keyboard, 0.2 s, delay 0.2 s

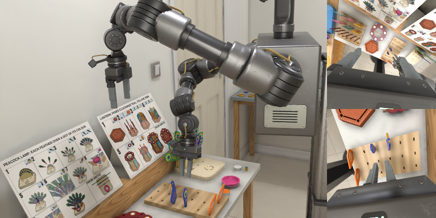R 46 690 1323, -11 97 -21, -86 1 51, 20. L -169 326 1200, 0 100 0, 27 0 96, 110. Base. Camera 1571, -2 29 96, 100 6 0

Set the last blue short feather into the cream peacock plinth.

R> f1 s7 k1
